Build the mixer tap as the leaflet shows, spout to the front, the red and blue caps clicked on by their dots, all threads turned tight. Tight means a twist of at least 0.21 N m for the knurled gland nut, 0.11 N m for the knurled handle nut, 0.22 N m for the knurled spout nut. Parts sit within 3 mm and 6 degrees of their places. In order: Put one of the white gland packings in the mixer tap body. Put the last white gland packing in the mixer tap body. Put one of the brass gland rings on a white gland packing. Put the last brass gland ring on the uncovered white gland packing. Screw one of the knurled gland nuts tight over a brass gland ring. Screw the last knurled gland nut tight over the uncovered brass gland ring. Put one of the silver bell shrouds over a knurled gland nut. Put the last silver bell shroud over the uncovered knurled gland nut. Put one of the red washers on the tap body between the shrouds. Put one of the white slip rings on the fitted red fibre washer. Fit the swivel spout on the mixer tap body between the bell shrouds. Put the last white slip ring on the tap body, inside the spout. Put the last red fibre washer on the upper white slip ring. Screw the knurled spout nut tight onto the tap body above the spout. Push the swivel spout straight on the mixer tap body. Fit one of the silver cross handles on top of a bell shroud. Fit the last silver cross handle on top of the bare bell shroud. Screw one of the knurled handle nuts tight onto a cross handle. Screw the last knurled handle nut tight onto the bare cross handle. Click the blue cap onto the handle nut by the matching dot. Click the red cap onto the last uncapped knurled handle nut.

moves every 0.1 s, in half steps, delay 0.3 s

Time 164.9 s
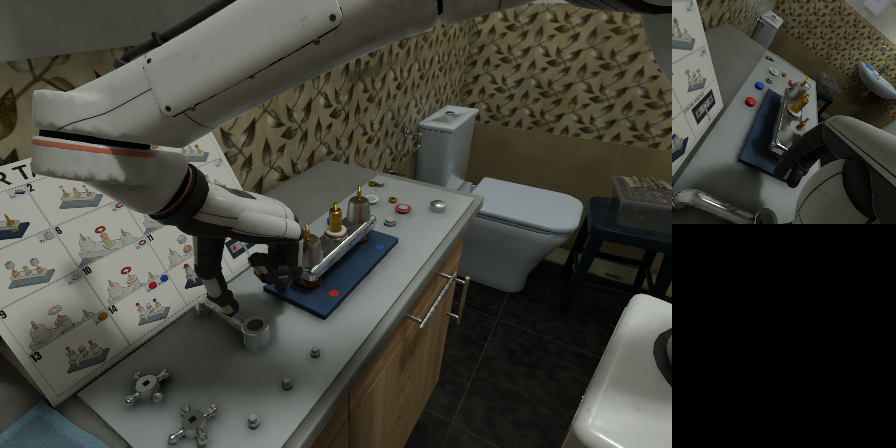C531 R469587352500600501572500570056t521528677i534605678m509605678r486557594l470555585e547488320

R505512493498520501500
hold
R504500500500502500500
R502498499500500500500
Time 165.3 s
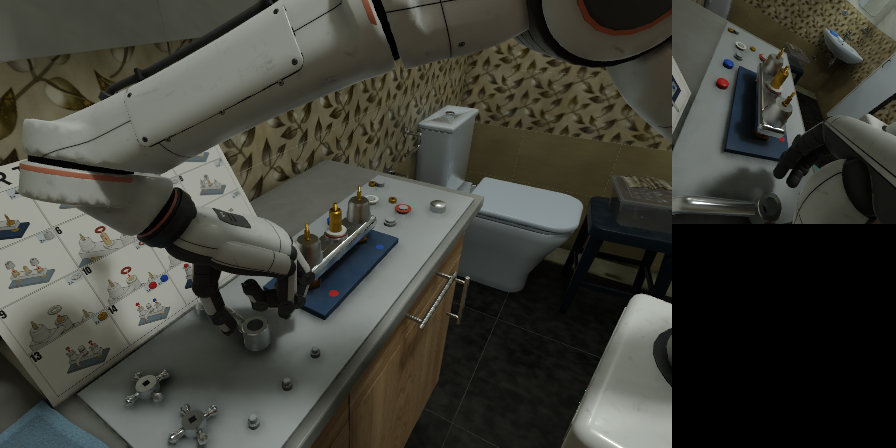C531 R470593348500600501588500547056t521528677i534605678m509605678r486557594l470555585e541495322

hold
R503500501t500503500i500497500m500498500
R501508502t500505500i500495500m500496500
R497516504t500505500i500495500m500496500
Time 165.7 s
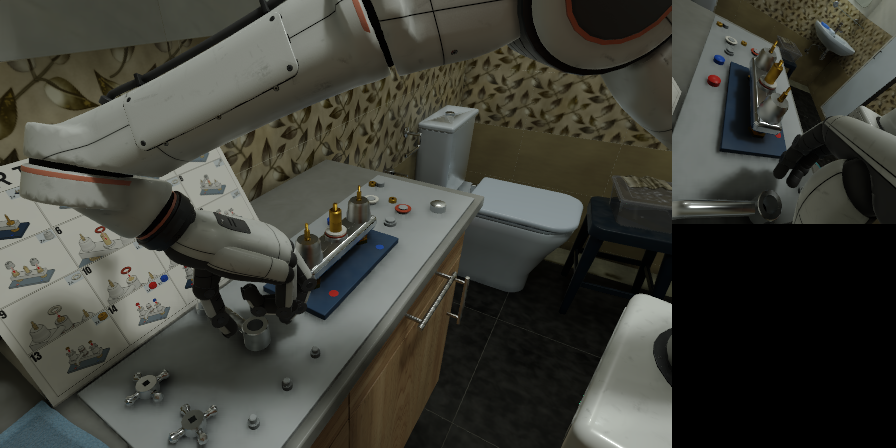C531 R470594348500600501589500545056t521528677i534605678m509605678r486557594l470555585e540495322

R497520504500498500500t500505500i500495500m500496500
R499518503t500504500i500495500m500496500
R503514501t500504500i500494500m500496500
R503510501t500504500i500494500m500496500
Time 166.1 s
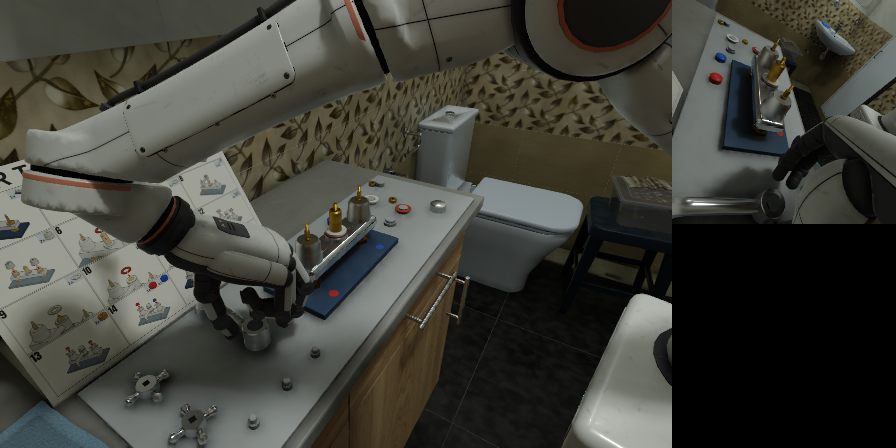C531 R469596348500600501589500545047t522532677i534600678m509602678r486557594l470555585e539497322

Rt500505500i500494500m500496500
Rt499500500i500494500m500496500
Rt500499500i500499500m500496501
Rm500496500
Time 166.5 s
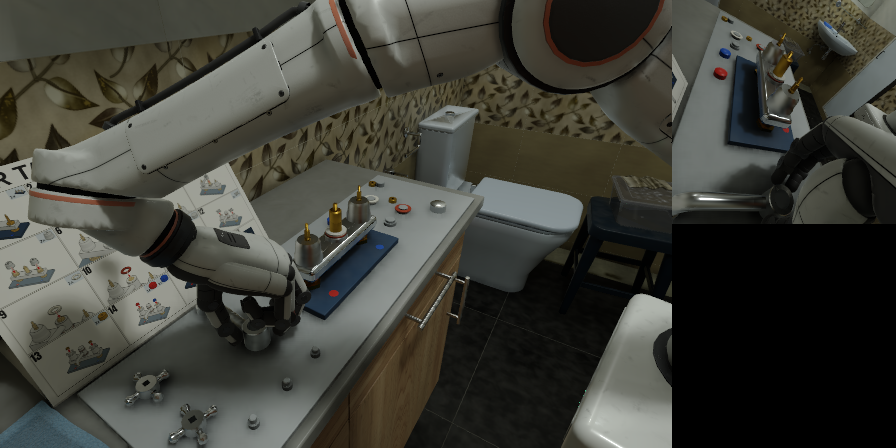C531 R469600348500600501589500546036t522537677i534592678m509596678r486557594l470555585e538498322

Rm500495500
Rm500494500
Rt500508499i499496499m500497499
Rt501520495i499490497m500493496r500500496l500501497
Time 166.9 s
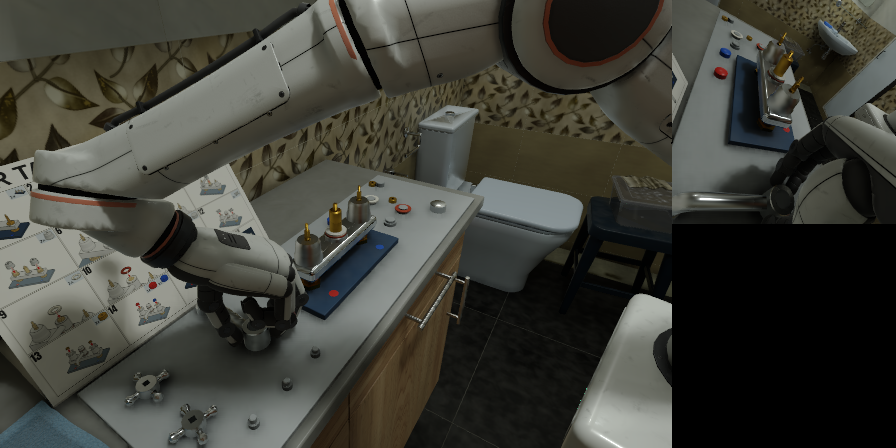C531 R469600348500600501589500545034t521536677i534591678m509591678r486557594l470555585e538498322

Rt502531491i498486496m500488494l501500496
Ri498486496r500500496l501501496
Rt502522494i498489497m499490496r500500496l501501496
Rr500500496
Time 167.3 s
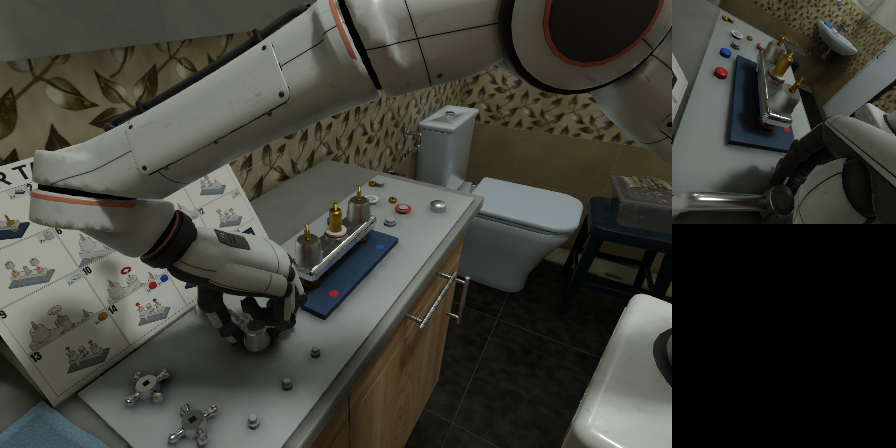C531 R469600348500600501589500546029t522539677i534589678m509590678r486557591l470556582e538498322

Rr500501496l500501497
Rm500490496r500501496l500501497
hold
Rr500501496l500501497
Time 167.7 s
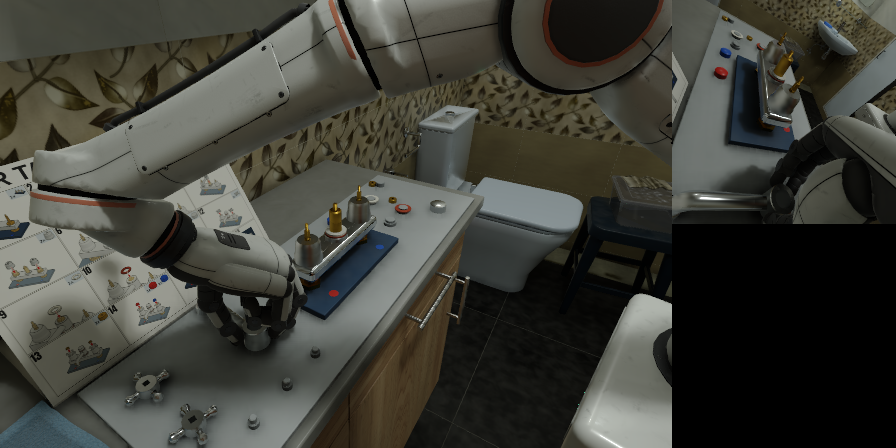C531 R469600348500600501589500546029t522539677i534589678m508590678r486557586l470557578e538498322

R503490501
R504482500500498500500r499501497l500501497
R504474500500484500500
R503472501500470500500r499502498
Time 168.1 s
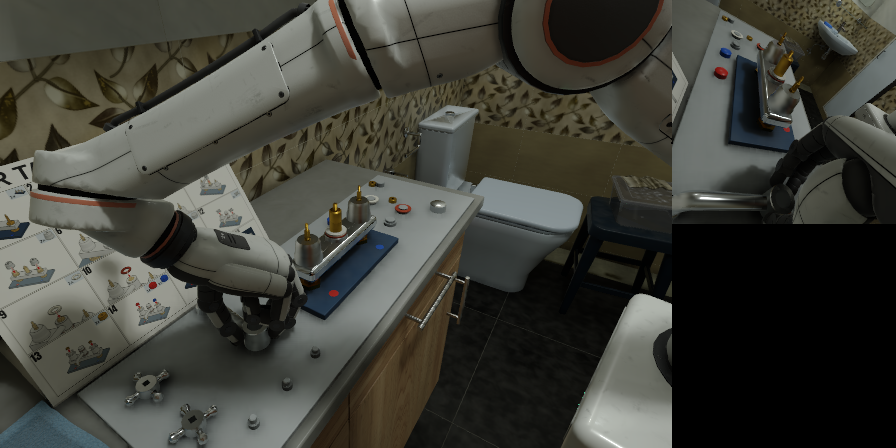C531 R469600348500600501589500546029t522539677i534589678m509590678r486559581l469559574e538498322

R505468502500464500500t501523493i498488496
R510468506501462502500t501527492i498487496m500489496r500502499
R509466509501462502500t501530491i498485495m500488495
R510468511503464501500t501531490m499487495
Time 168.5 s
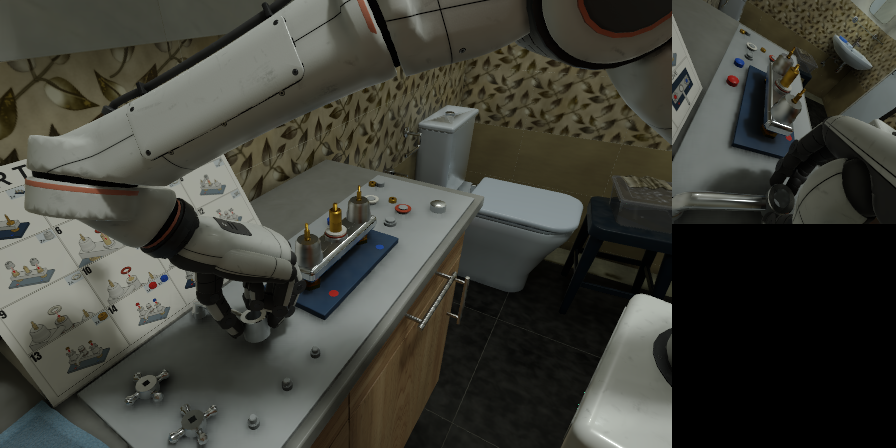C531 R469594349500600500579500561029t522539677i534589678m509589677r485560579l469559572e543492320

R510470511503464501500i497485495m499487495
R513470511501464502500
R511470512501462502500
R512472514503464501500
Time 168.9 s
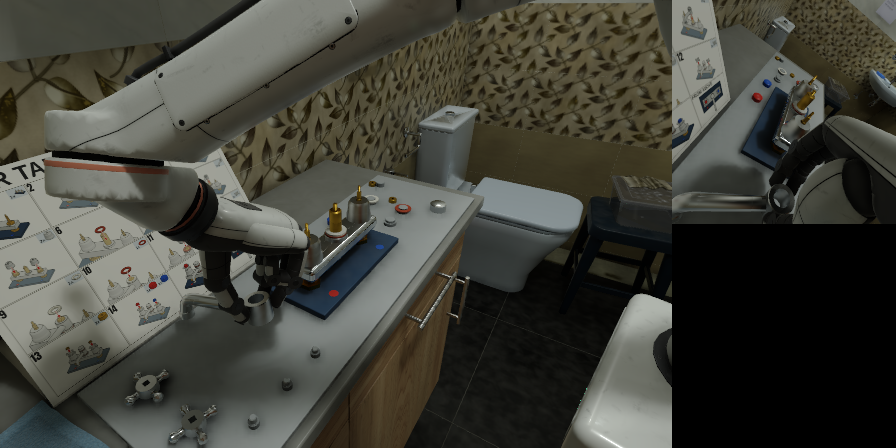C531 R471588351500600500558500581028t522539677i534589678m508589677r486561579l469559572e551483319

R512472514503464501500
R512470514501464502500
R513472516500464500500
R513472516500462500500
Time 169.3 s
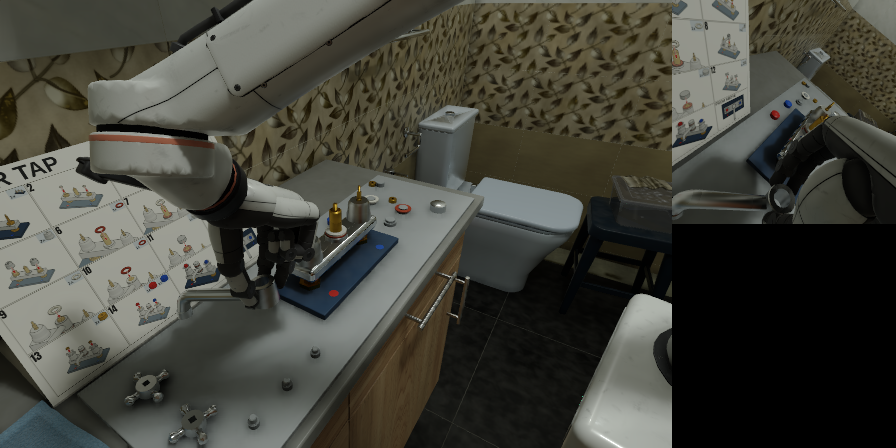C531 R472583354500600500532500595028t522539677i534589678m508589677r486561579l469559572e561475319

R513474516501462502500
R513472516502464504500
R514474518501464502500
R515474519501464502500
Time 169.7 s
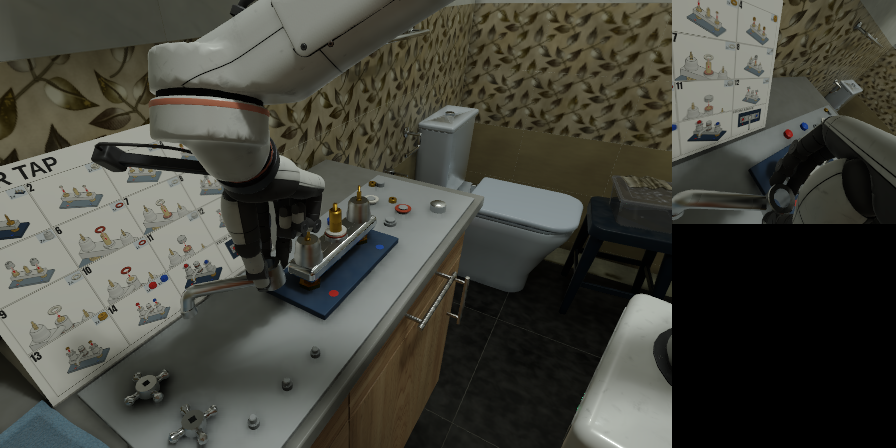C531 R475578357501600500503500600028t522539677i534589678m508589677r486561579l469559572e572468319

R515476519501464502500
R514474518501464502500
R515474519501464502500
R515476519499464503500
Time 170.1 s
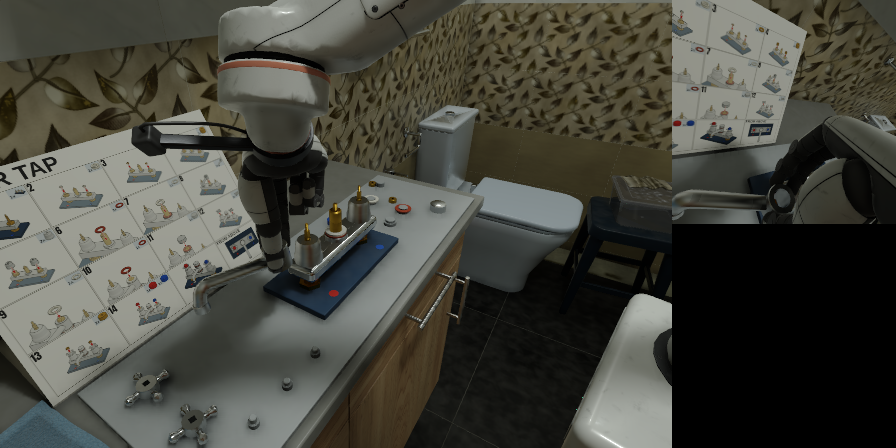C531 R477573361501600501476500597028t522539677i534589678m508589677r486561579l469559572e583463321

R515478519499464503500
R515478521501464502500
R515478521501464502500
R515480521498462501500
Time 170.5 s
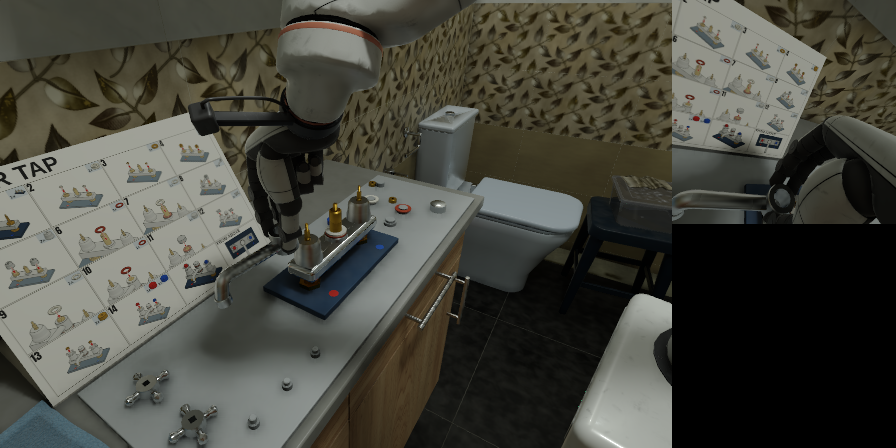C531 R479569365500600501449500586028t522539677i534589678m508589677r486561579l469559572e593461321

R518482522498462501500
R518480522498464501500
R517480520498466501500
R515484519499468503500
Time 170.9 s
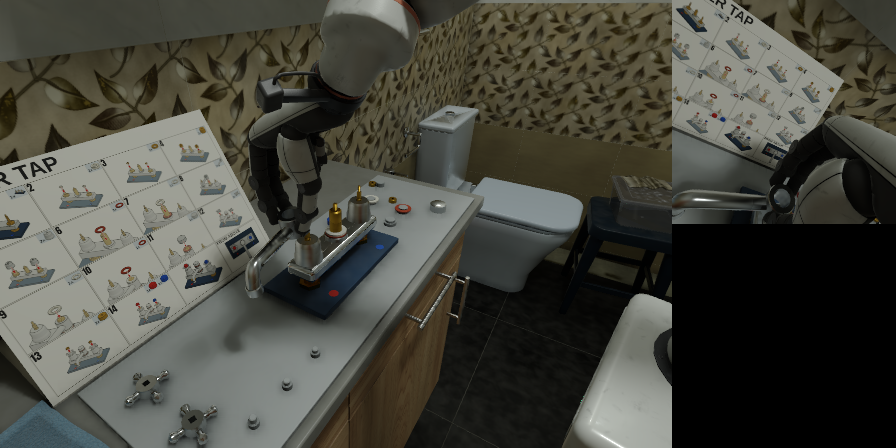C531 R482565370501600501426500568028t522539677i534589678m508589677r486561579l469559572e601459321

R515488519499470503500
R515488521498470501500
R515486521498468501500
R515488519498468501500
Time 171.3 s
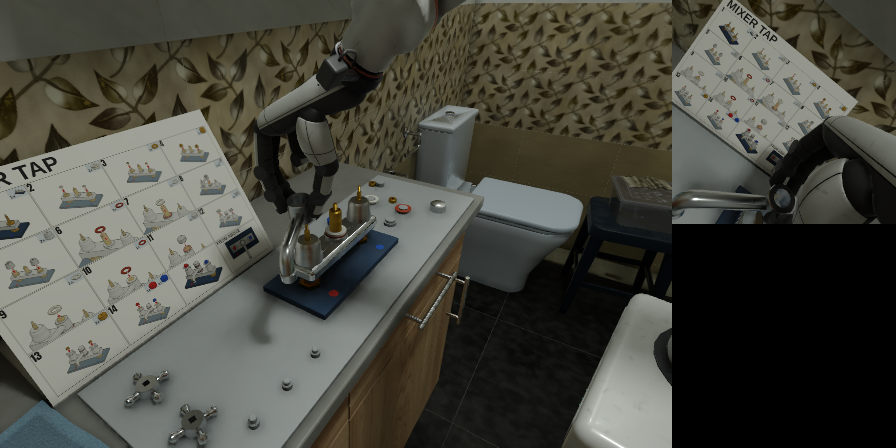C531 R485562374500600501412499547028t522539677i534589678m508589677r486561579l469559572e604459321

R517490520498466501500
R518490522497464499500
R517492525500464500500t500530490
R517494525500462500500
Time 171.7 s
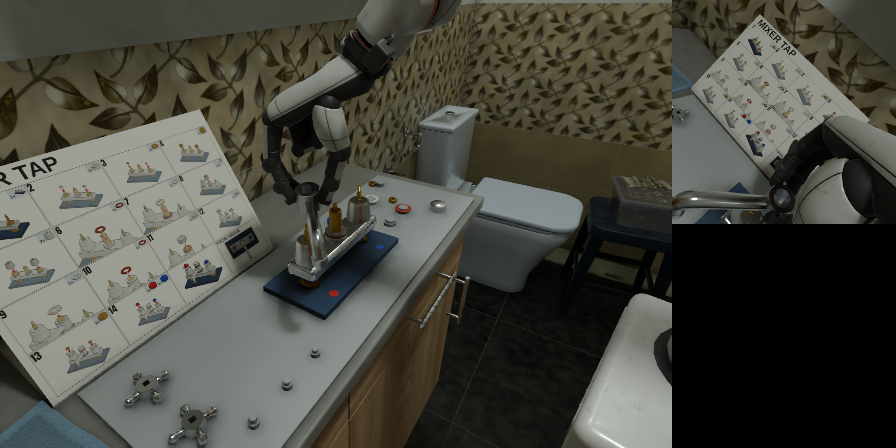C531 R488560379500600501403499523028t522539677i534589678m508589677r486561579l469559572e604459323

R519498524497462499500
R519500524497462499500
R519502524497464499500
R519506524499464498500
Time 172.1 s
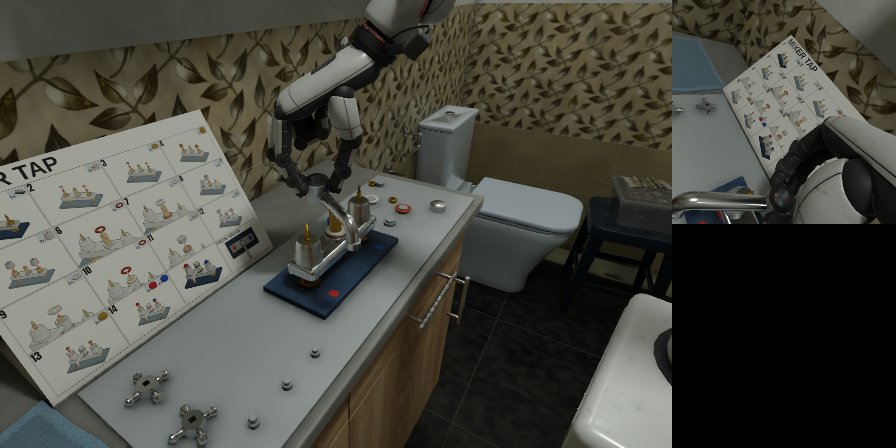C531 R492559384499600502400499495028t521540676i534589678m508589677r486561579l469559572e600460328

R518508522499462498500
R518512522498462496500
R515514521498466496500
R512512514499472498500
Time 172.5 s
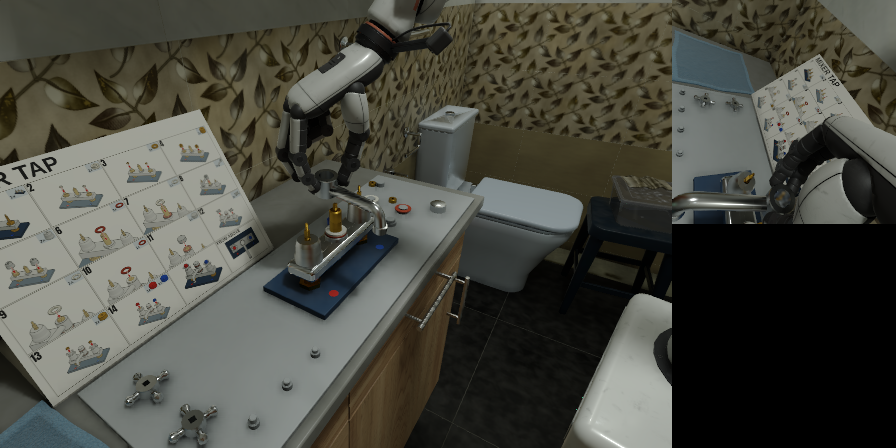C531 R495561389499600501406499467028t521540676i534589678m508589677r486561579l469559572e595462335

R509508509499480498500
R506502503499490498500
hold
R502496499499500498500
